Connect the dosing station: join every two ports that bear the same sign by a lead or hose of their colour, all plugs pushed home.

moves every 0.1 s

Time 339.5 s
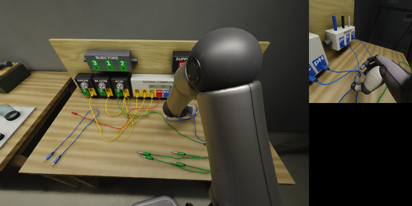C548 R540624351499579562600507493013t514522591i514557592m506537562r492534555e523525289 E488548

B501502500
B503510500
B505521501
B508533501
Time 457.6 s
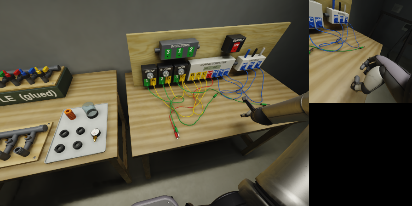C548 R619632349486588545596500530013t514522590i514558592m505537562r491534555e581536279 E488548

B530454501
B533448500
B536445500
B537444501
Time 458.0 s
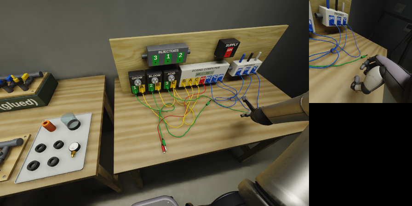C548 R619633349486588545595500530013t514522590i514558592m505537562r491534555e579536278 E488548

B537445501
B534447500
B531452500
B527459501
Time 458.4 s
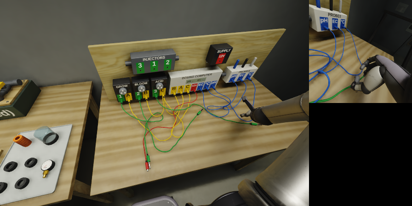C548 R619633348486588545595500530013t514522590i514558592m505537562r491534555e581536280 E488548

B522467501
B516476500
B509487500
hold
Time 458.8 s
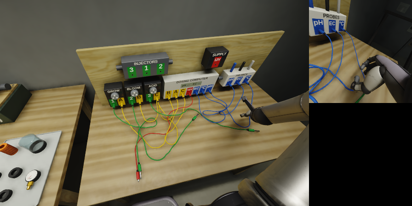C548 R618633348486588545595500530013t514522590i514558592m505537562r491534555e580536279 E488548

hold
hold
hold
hold
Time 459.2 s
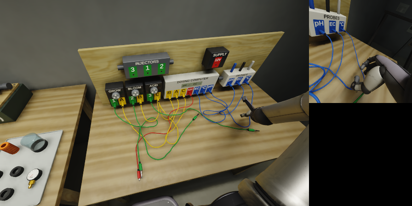C548 R619633349486588545595500530013t514522590i514558592m505537562r491534555e582536280 E488548

hold
hold
R485492498505506501500t500499500i500501500
R469485497510512502500
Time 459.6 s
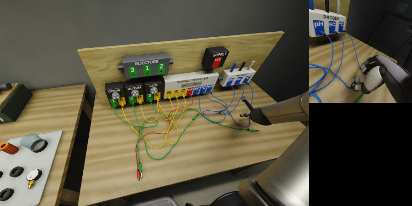C548 R617632349487587548596500527013t514522590i514558592m505537562r491534555e581535280 E488548

R449478495516520503500
R434476493519526502500t500499500
R425478493518531501500
R420484493515533500500
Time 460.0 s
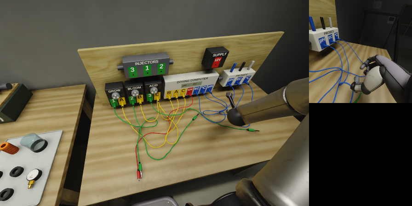C548 R599624348499576565600500501014t514521590i514558592m505537562r491534555e573529281 E488548

R418492493510533499500
R417500493505533499500
R417509494500533500500
R418517495495533502500
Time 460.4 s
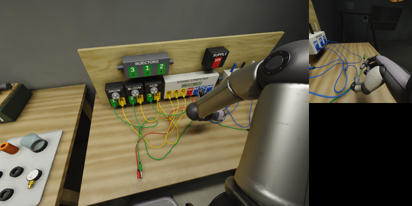C548 R570623345530570565591500459015t514521590i514559592m505537562r491534555e556529293 E488548

R423525497492531505500
R433532499490527507500
R457536504493519507500
R480536507496511505500
